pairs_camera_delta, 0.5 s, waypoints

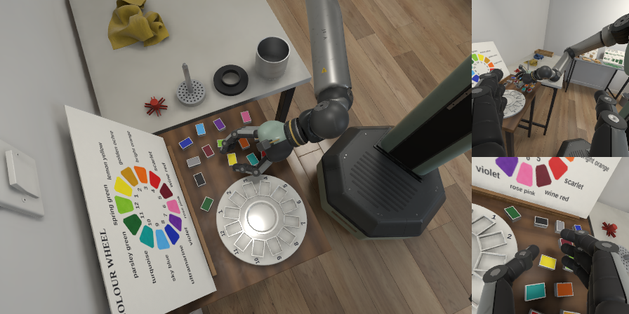R -3 -1 733, -82 32 48, -40 -91 -7, 31, tips 0 -26 145, 23 23 147, 0 23 147, -23 23 147. L 386 147 394, -54 -75 38, 83 -54 11, 126, tips 0 76 145, 23 -74 147, 0 -74 147, -23 -74 147. Camera 748, 0 -37 -93

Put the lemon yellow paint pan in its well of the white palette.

R: position x=-5 y=+4 z=+34 rotation rx=-0.3 ry=+1.0 rz=+0.1 grip=+1 thumb thumb_x=+0 thumb_y=+0 thumb_z=+0 index index_x=+0 index_y=+0 index_z=+0 middle middle_x=+0 middle_y=+0 middle_z=+0 ring ring_x=+0 ring_y=+0 ring_z=+0 | L: position x=+0 y=+0 z=+0 rotation rx=+0.0 ry=+0.0 rz=+0.0
